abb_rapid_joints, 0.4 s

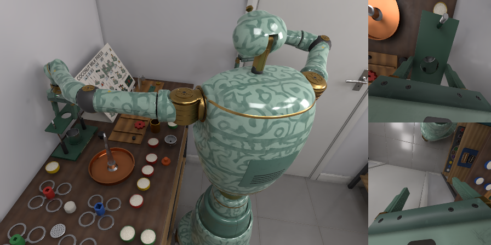R joints 107 48 -88 117 -118 118 -150, 404 -197 283, 0 0 -100, 0 100 0, 110. L joints 92 74 -91 51 121 -114 -12, 391 687 180, -15 8 -98, 46 89 0, 76. Torso joints 379. Base. Camera -535 432 892, 71 -23 -67, -28 -96 4
T_ROB_R: MoveAbsJ [106.9,48.4,-88.3,117.0,-117.9,117.9,-150.4], vmax, fine, tool0;
T_ROB_R: g_MoveTo 110.0;
T_ROB_L: MoveAbsJ [92.0,73.6,-90.6,51.3,121.3,-113.7,-11.9], vmax, fine, tool0;
T_ROB_L: g_MoveTo 76.0;
Set_torso [378.9];
Set_base [0.0,0.0,0.0];

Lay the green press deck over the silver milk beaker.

T_ROB_R: MoveAbsJ [106.9,48.5,-88.3,117.1,-117.9,117.9,-150.4], vmax, fine, tool0;
T_ROB_L: MoveAbsJ [81.4,70.7,-90.7,47.2,118.7,-100.0,-19.1], vmax, fine, tool0;
T_ROB_L: g_MoveTo 65.7;
